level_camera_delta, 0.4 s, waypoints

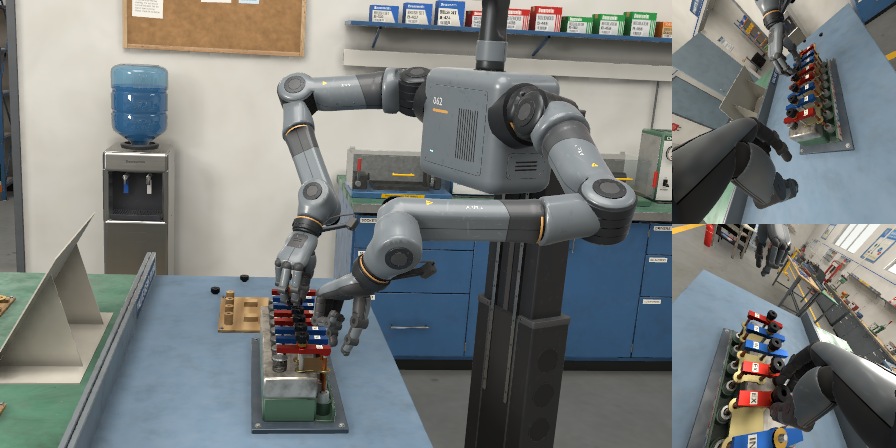R -52 540 1596, -1 100 0, -41 0 -91, 24, tips 16 26 124, 25 68 125, 6 67 124, -13 41 61. L 30 502 1264, -13 98 -11, 66 0 -75, 13, tips 16 -26 123, 25 -67 125, 6 -43 74, -13 -40 67. Base. Camera 719, 1 23 97, 100 -5 0

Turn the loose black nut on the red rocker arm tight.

R498498500500410498501t500500500i500500500m500500500r500499505 L500500499500500500499t500500500i500501500m500500500r500500500 B500500500
